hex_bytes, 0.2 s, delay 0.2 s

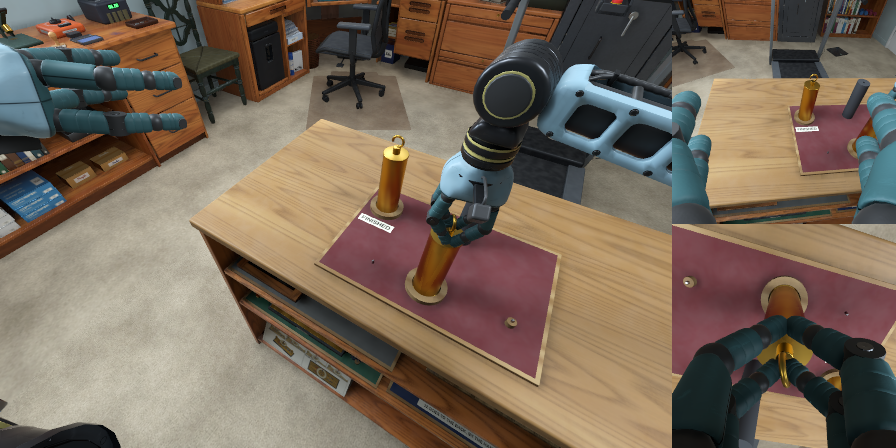R 180 351 305, 0 100 0, -96 0 30, 0, tips 19 -4 131, 19 8 131, -19 5 131, -19 -7 131. L -210 142 320, 62 29 73, 77 -7 -63, 112, tips 19 66 131, 19 -66 131, -19 -66 131, -19 66 131. Camera 563, 0 74 67, 100 0 0

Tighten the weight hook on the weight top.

7EB85F7FD7FB7FACFEFFF8008008008008008008008008008007F1804800800800800800800000800800800800800800800800800800800800
